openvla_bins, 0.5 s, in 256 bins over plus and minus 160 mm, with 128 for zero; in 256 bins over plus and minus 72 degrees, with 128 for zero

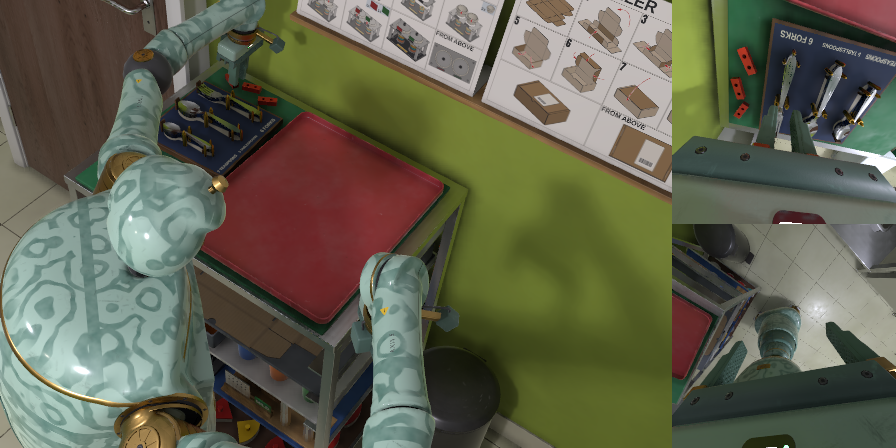R 62 214 1245, -7 66 75, 25 74 -62, 110. L -225 -336 1912, -17 60 78, -54 61 -58, 19. Base. Camera 2225, 7 -65 -75

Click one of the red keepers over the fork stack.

128 128 128 128 128 128 255 139 136 121 128 127 127 43 116 144 127
